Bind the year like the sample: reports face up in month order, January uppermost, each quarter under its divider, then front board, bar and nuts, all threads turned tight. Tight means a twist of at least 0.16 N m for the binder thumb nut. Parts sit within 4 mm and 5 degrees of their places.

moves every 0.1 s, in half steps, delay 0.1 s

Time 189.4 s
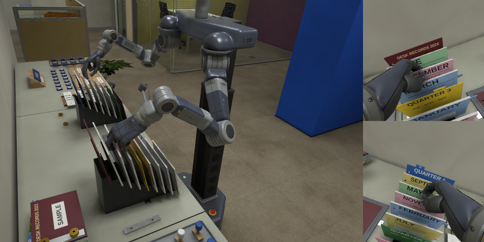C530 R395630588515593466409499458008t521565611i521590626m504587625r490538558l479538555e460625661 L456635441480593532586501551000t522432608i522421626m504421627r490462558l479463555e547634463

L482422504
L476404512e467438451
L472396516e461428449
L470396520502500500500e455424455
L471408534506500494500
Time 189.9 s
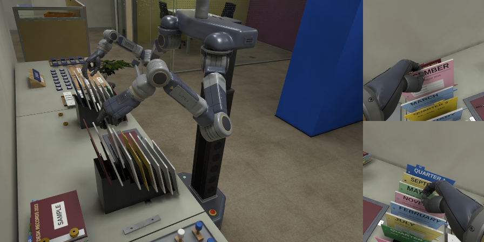C530 R395630588515593466409499458008t521565611i521590626m504587625r490538558l479538555e460625661 L450611443480593531586502551000t522432608i522421626m503421627r490462558l479463555e540620452

L475424550508500486500
L483454566512500476500
L489480576516502470500e454440489
L493492580519502468500e468434489
L495494580519502468500e468430493
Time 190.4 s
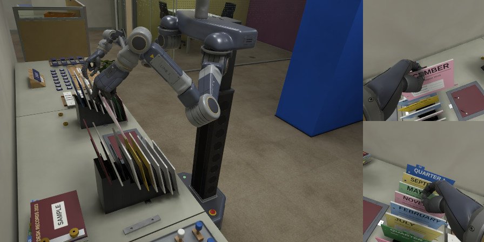C530 R395630588515593466409499458008t521565611i521590626m504587625r490538558l479538555e460625661 L444598458496591540585482550000t522432608i522421626m503421627r490462558l479463555e525601446

L495494580519502466500e464432499
L495496580521500466500e464434503
L495496580521500468500e464436507
Re498500500 L495494578519502468500e460442513
L495494578519502468500e456446519
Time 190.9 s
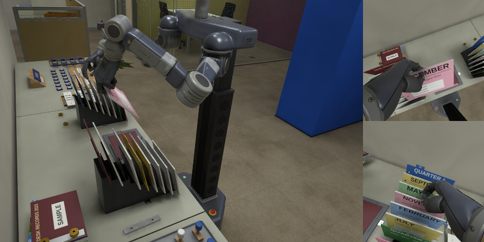C530 R395630588515593466409499458008t521565611i521590626m504587625r490538558l479538555e460625661 L443596483526578557573445541000t522432608i522421626m503421627r490462558l479463555e516583446

L495496580519500468500e456450523
L495502580519500468500e454458527
L495510580521502468500e454472529
L493534576520502470500e450504529
L493560570518502472500e450540527
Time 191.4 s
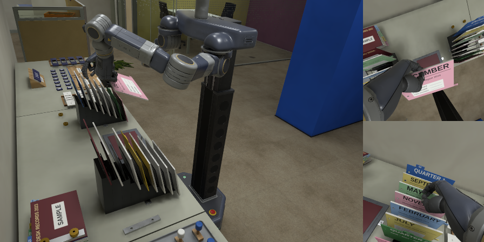C530 R395630588515593466409499458008t521565611i521590626m504587625r490538558l479538555e460625661 L442597505548555569552419528000t522432608i522421626m503421627r490462558l479463555e504571452

L493586552514500480500e462562519
L495600534510500488500e482566512
L498606520508500492500e492564508
L496608514506500496500e494562510
L496610514506500496500e496556512
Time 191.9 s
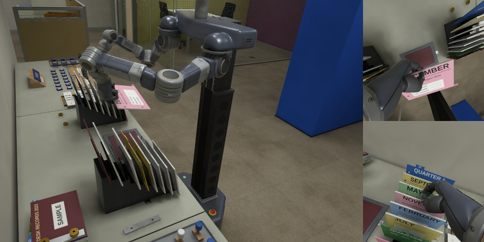C530 R394630588515593466409499458008t521565611i521590626m504587625r490538558l479538555e460625661 L440622517556538574539410518000t522432608i522421626m503421627r490462558l479463555e496585457

L496608514506500496500
L494604512506500498500
L496600512506500498500
L498584510504500498500
L500562508502500498500
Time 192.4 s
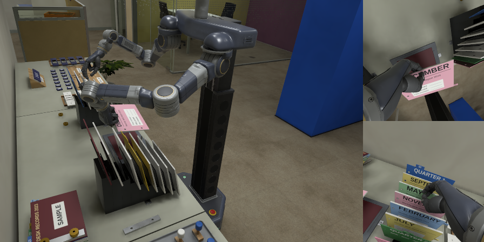C530 R394630588515593466409499458008t521565611i521590626m504587625r490538558l479538555e460625661 L438651521557532576536407512000t522432608i522421626m503421627r490462558l479463555e494602462

L502532504
L502508500
hold
hold
hold
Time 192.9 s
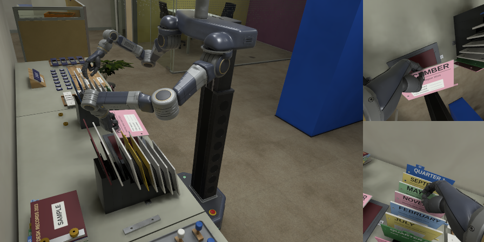C530 R394630588515593466409499458008t521565611i521590626m504587625r490538558l479538555e460625661 L437657521557531576535407511000t522432608i522421626m503421627r490462558l479463555e493606465

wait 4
L502502498498498498500
L502506498494498494500
L500508500492500494500
L500508500494500494500
L500508500494498496500
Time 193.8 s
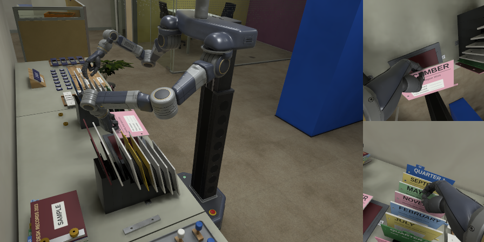C530 R394630588515593466409499458008t521565611i521590626m504587625r490538558l479538555e460625661 L437659521558532575532407515000t522432608i522421626m503421627r490462558l479463555e492606466

L502508500494498496500
L502510498
L502512498
L504514500
L504514500
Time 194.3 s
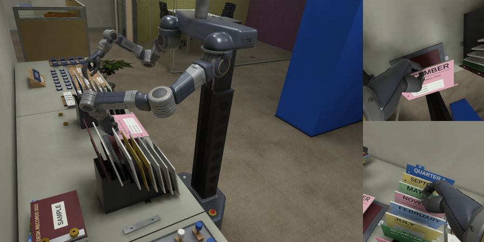C530 R394630588515593466409499458008t521565611i521590626m504587625r490538558l479538555e460625661 L436662521558533575529406519000t522432608i522421626m503421627r490462558l479463555e490606468

L502514500
L502512500
L504506500
hold
hold
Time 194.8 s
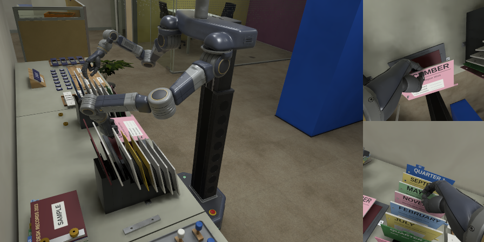C530 R394630588515593466409499458008t521565611i521590626m504587625r490538558l479538555e460625661 L437665521558533574529406519000t522432608i522421626m503421627r490462558l479463555e490608469

R506516500 L502518498
R508534502 L502540498
R510538504 L502552500500502500500
R510536504 L502554500
R508532502e522516496 L502548500e492514520
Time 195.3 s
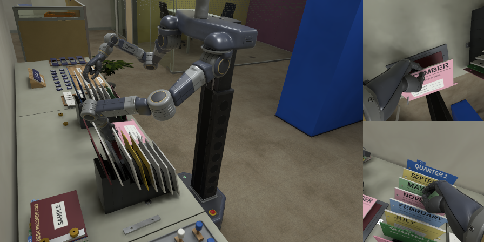C530 R395635588515593466409499458008t521565611i521590626m504586625r490538558l479538555e464629660 L437671521558533574529406518000t522432608i522421626m503421627r490462558l479463555e490611471

R508528502 L504538500e492508516
R506526502m500501500 L504522500
R504522500
R504512500m500502500
Rm500503500
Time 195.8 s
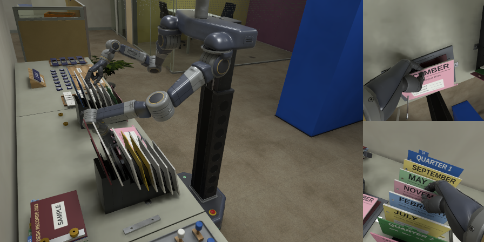C530 R397644589515593466409499458008t521565611i521590626m504585625r490538558l479538555e469633658 L437682521559533574529406518000t521432608i522421626m503421627r490462558l479463555e488614475

R502500498m499504500
Rm499505500
Rm499506500 Lt499507506i500492500m500492500
R502500500500500500500 Lt497514510i500484500m500486500
Rm500506500 Lt496520512i500481498m500485499
Lt498510506i500481497m500494500
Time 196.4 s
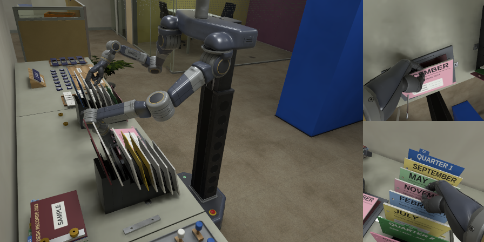C530 R397645589514593466409498458008t521565611i521590626m504587625r490538558l479538555e470634658 L437681521559533574530406518008t520437612i522414627m503414627r490462558l479463555e488614475

Lt501497498i500491498m500503500
Lt502491495i501505501m500508501
Rm500504500 Lt502492495i501511501m500508500
Rm500503500
R500498498m500502500 Lm500505500
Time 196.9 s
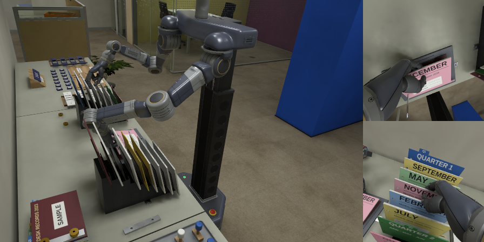C530 R397645589514593466409498458009t521565611i521590626m504587625r490538558l479538555e470634658 L437681521559533574530406518016t520440614i522405626m503413628r490462558l479463555e488614475

Rm499502500 Lm500505500
Lm500505500
L502498498m500505500
Rm499504500
hold
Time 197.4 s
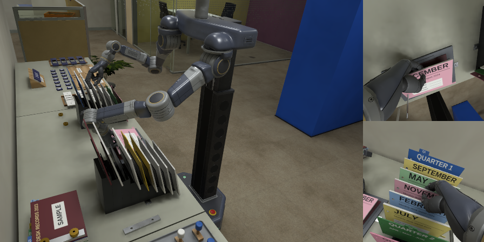C530 R397645589514593466409498458008t521565611i521590626m504586625r490538558l479538555e470634658 L437681521559533574529406518009t520438613i523411626m503417628r490462558l479463555e488614475

Rm500505499
Rt502507494i500493500m500503500
Rt502507493i500483500m500487500
Ri500484500m500487501
Rt501504495i500485499
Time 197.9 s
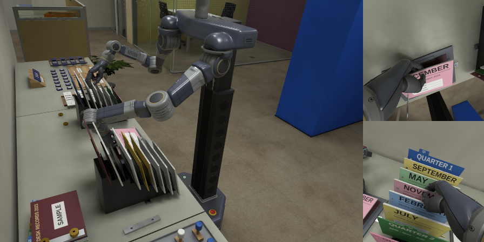C530 R397645589514593466409498458000t522569608i521581626m504581626r490538558l479538555e470634658 L437681521559533574529406518009t520438613i523411626m503418628r490462558l479463555e488614475

Rt501508493i501484499m500492500
Rt501512489i501483498m500492499
Rt501514487i500482497
Ri499481497
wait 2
R498476498 L490496494496500508500
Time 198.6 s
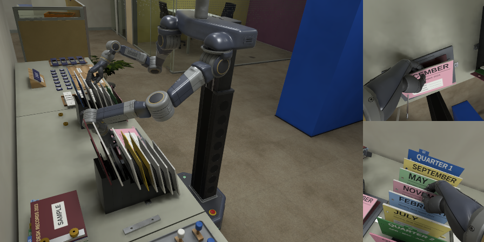C530 R396645589514593465409498458000t522568608i522578626m504578627r490538558l479538555e470634658 L437681521559533574529406518009t520438613i523411626m503418628r490462558l479463555e488614475

R494448494500498500500 L478496488492500514500
R492420482e442452515 L474494484492500516500
R494404470e430440515 L474494486492500516500
R497396464e424432507 L476490484490500518500
R501396460e424428499 L480482484490500520500
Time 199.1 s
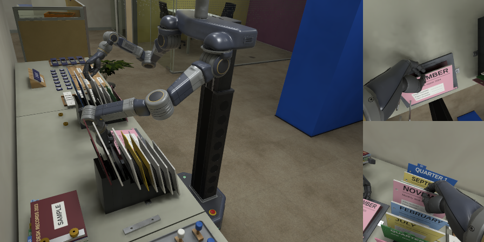C530 R395630586514593466410498457000t522568608i522578626m503578627r490538558l479538555e459624661 L431681518555544572539411524009t520438613i523411626m503418628r490462558l479463555e488611474

R511408452502500492500e420422487 L490460484488500524500t500501501
R521428446508500482500e420420477 L500436484486500528500t499503503
R533456443512500474500e427428463 L510414478486500530500t499504503
R541482441515498468500e437440455 L522402472486500528500t499504503
R545496441517498466500 L533400469488500522500
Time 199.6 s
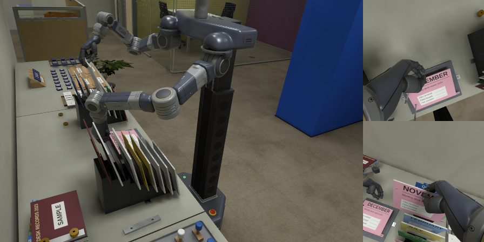C530 R398609573526592471410512458000t522568608i522578626m503578627r490538558l479538555e438604656 L427668513542564565559427534010t520441615i523411626m503420628r490462558l479463555e496603462

R545498441517498466500 L539402465492500518500e557450451
R543496441517498466500 L543404461494500516500t499501501e559452457
R543496441517498466500e459456437 L547406457494500514500e561456463
R545498441517498466500e465450441 L553416451492500516500e575458465
R545498443517500466500e471446442 L559426445490500518500
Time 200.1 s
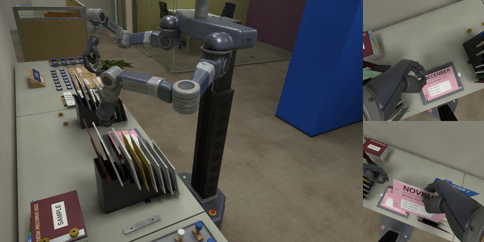C530 R411608557555582486421546461000t522568608i522578626m503578627r490538558l479538555e424591641 L437642502528576558571443541013t519444617i523411626m503420628r490462558l479463555e513589448

R545498443517500466500e475456436 L567438437490500522500
R545500441515498466500 L571454429488500524500
R545504441515498466500 L575474425486500524500
R545514443517500466500 L579488423486500526500
R543540443517500468500e491490432 L579498423486500526500e642536522
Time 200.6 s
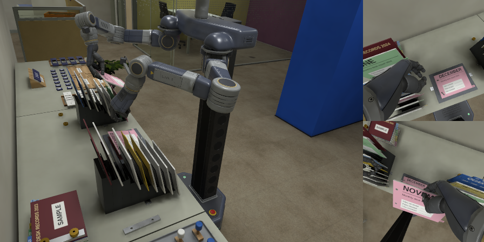C530 R424607541579561498441575469000t522568608i522578626m503578627r490538558l479538555e418583622 L454628484510587548580464548013t518444617i523411626m503420628r490462558l479463555e543585442

R541566447516500472500e497504438 L579506423486500526500e637542540
R529586458514500480500e501536444 L579510425486500526500e633550558
R520602470510500486500e505552456 L577516429486498526500e621558574
R514606478508500490500e507552466 L567532441488498522500e595558578
R512606484508500494500e511552468 L557550459492500516500
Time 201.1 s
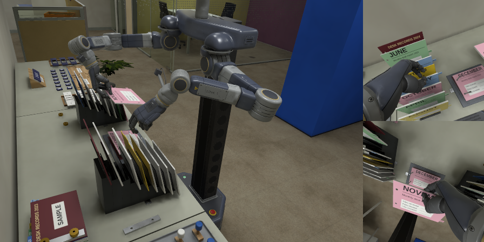C530 R434626527591541506461590481000t522568608i522578626m503578627r490538558l479538555e417589606 L475630462487593535586493551013t518444617i523411626m503420628r490462558l479463555e581598455

R510604484508502496500e513550466 L538556481494500508500
R508600484508502496500e515544464 L520550496496500504500
R506582488506500496500e513532466 L508528502
R506560492504500496500 L504508502
R504530496
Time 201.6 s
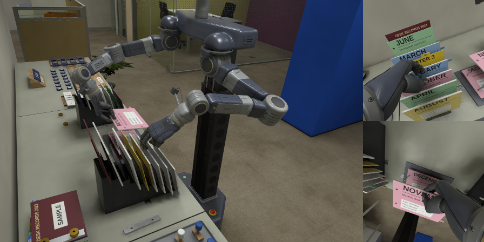C530 R436651523593535508466593488000t522568608i522578626m503578627r490538558l479538555e421602597 L483642456479593531586502551013t518444617i523411626m503420628r490462558l479463555e593609469

hold
hold
R500498504
hold
hold
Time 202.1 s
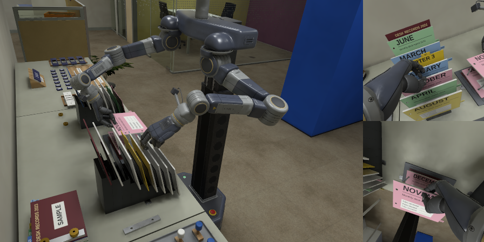C530 R437657522594534509467594489000t522568608i522578626m503578627r490538558l479538555e422604595 L483643456479593531586502551013t518444617i523411626m503420628r490462558l479463555e593609469

R502498502
hold
hold
hold
L500500504
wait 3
R500502502502500502500
R500504502504500502500
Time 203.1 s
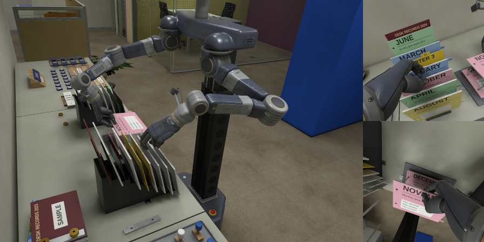C530 R437657522594534509467594489000t522568608i522578626m503578627r490538558l479538555e422604595 L483643456479593531586502551013t518444617i523411626m503420628r490462558l479463555e593609469

R500506502504500502500
R500506502504500502500
R498506502504500502500
R498506502504500502500
R500506502504500502500
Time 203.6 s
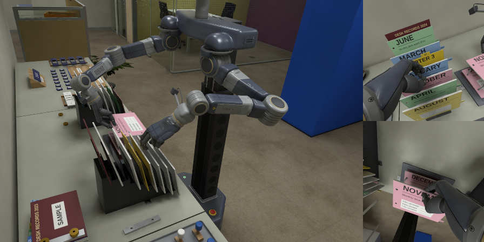C530 R436659522593536510465593493000t522568608i522578626m503578627r490538558l479538555e422604593 L483643456479593531586502551013t518444617i523411626m503420628r490462558l479463555e593609469

R500508502504500502500
R500510504
R502512504
R502514504
R502512502
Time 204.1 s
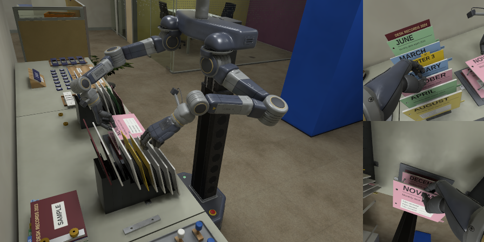C530 R436662522592537511463593496000t522568608i522578626m503578627r490538558l479538555e422604592 L483643456479593531586502551013t518444617i523411626m503420628r490462558l479463555e593609469

R500512502
R500512502
R502506504
hold
hold
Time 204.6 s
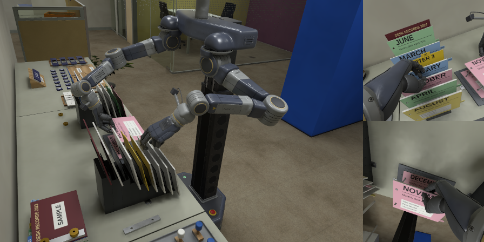C530 R436666522592537511464593495000t522568608i522578626m503578627r490538558l479538555e423606591 L483643456479593531586502551013t518444617i523411626m503420628r490462558l479463555e593609469

hold
Lt502492494i499500499m501494498
Lm501493498
Lt502493495
Li499499500m500497499
hold
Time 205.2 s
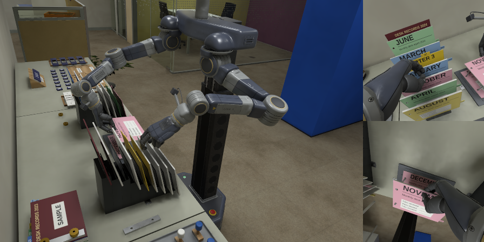C530 R436666522592537511464593496000t522568608i522578626m503578627r490538558l479538555e423606591 L483643456479593531586502551009t520437612i522411625m504415626r490462558l479463555e593609469

hold
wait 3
R502518502 L504514504500500498500
R502538502 L508528504
R502550502e512516488 L510532504
R500552502e512514486 L508528506502502500500
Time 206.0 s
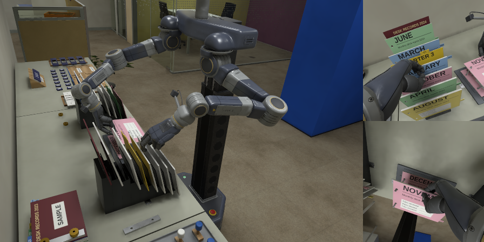C530 R436668522592537511464593495000t522568608i522578626m503578627r490538558l479538555e424608590 L484645456480593531586501551009t521435611i521410625m504413625r490462558l479463555e593610470

R500546502 L506524506e506476494
R502536504 L506522504500500500500e510444480
R500518502 L506522502e506462486
R502506502 L502520504e500494496
L500512504
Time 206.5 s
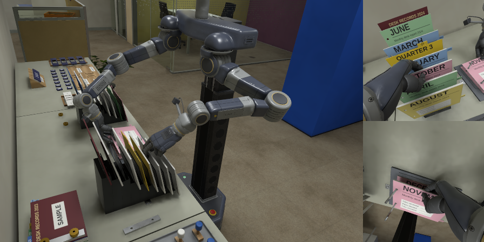C530 R436681522592537511464593496000t522568608i522578626m503578627r490538558l479538555e427611587 L485653457480593532586501551009t521435611i521410625m504413625r490462558l479463555e595605470

Lm499499501
Lm499498501
Lm499497501
Lm499496500
Lm500495499
Rt497490508i500514500m500512500 Lm500495499
Rt496483512i500519499m500515500 Lm501494498
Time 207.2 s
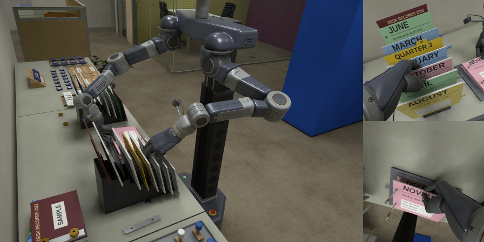C530 R436681522592537511464593495000t522568608i522578626m503578627r490538558l479538555e427611587 L485655457480593532586501551009t521435611i521410625m504414626r490462558l479463555e595605470

Rt495477513i500519498m500516499 Lm501494499
Rt499493504i500517496m500506499
Rt501506496i500504499m500499500 Lm501494501
Rt503511494i500494501m500494501 Lm500495501
Rt502508495m500491501 Lm499496502
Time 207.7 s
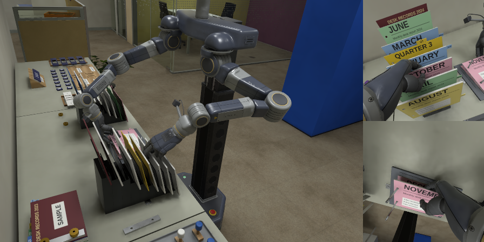C530 R437680521592537511464593495028t518551619i522598625m503591626r490538558l479538555e427611587 L486655457480593532586501551009t521435611i521410625m504413624r490462558l479463555e595605470

hold
Rm500495500 Lm498497501
Rm500496500
Lm499497499
Lm500498498
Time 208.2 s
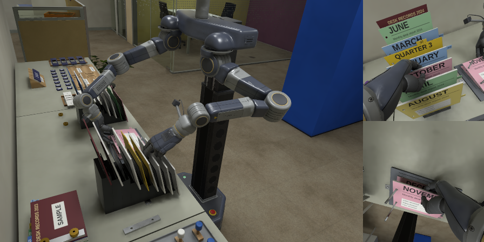C530 R436681522592537511464593496011t520561613i522591626m503584628r490538558l479538555e427611587 L485655457480593532586501551009t521435611i521410625m503413626r490462558l479463555e595605470

Lm501497497
Lt502493493i500515500m501505499
Lm500511502
Li500515500m500511502
Lt501494495i500513500
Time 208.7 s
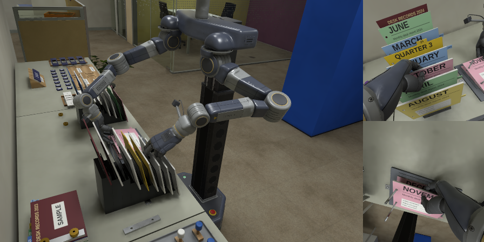C530 R436681521592537511464593496011t520561613i522591626m503583628r490538558l479538555e427611587 L485655457480593532586501551000t522432608i521419626m504420626r490462558l479463555e595605470

Lt502490492i501513500m500507500
L504498504t502487488i501515499m500508500
Lt502486487m500508500
Lm500509499
Lm500510499
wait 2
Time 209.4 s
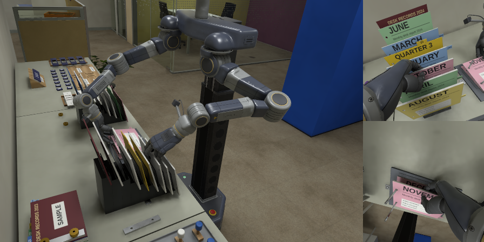C530 R436681521592537511464593496011t520561613i522591626m503583628r490538558l479538555e427611587 L485655457480593532586501551000t522432608i523421627m504422628r490462558l479463555e595605470

Re506510502
Re512524504
Re516530502
Re518530500
Re520530498
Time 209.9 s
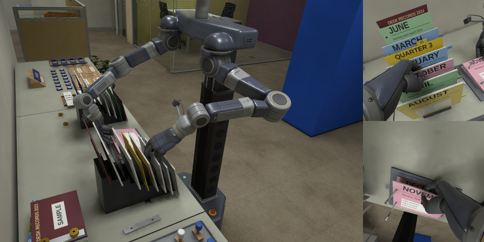C530 R436681521592537511464593495011t520561613i522591626m503583628r490538558l479538555e429616588 L485655457480593532586501551000t522432608i523421627m504422628r490462558l479463555e595605470

Re522530496
Re522528494
Re522526492
Re522524492
Re522520488
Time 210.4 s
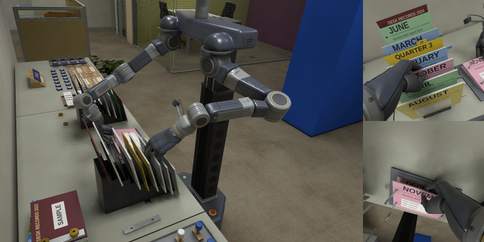C530 R436681521592537511464593496011t520561613i522591626m503583628r490538558l479538555e434624587 L485655457480593532586501551000t522432608i523421627m504422628r490462558l479463555e595605470

Re524520486
R494498498496500506500 L498480500
R482496492494500512500 L492454498498500500500
R474494490492500514500 L482428504
R474494490492500516500 L476410512e483458464
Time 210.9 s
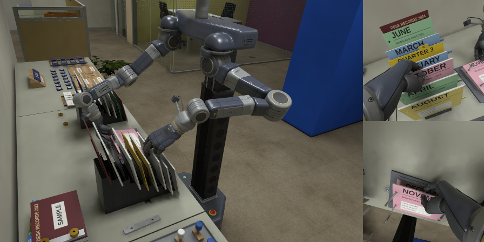C530 R433681520590542510458591493011t520561613i522591626m503583628r490538558l479538555e438628585 L484649456480593531586502551000t522432608i523421627m504423629r490462558l479463555e595603468

R474494490492500518500 L472400516e475446458
R474492490492500518500 L470398520e471442458
R480472496488500520500 L464408527504500496500e457438451
R486450504486500524500t499499501 L457422537508502488500e433430443
R490430516486500528500t499497503e496510524 L455452549512502480500e417432443
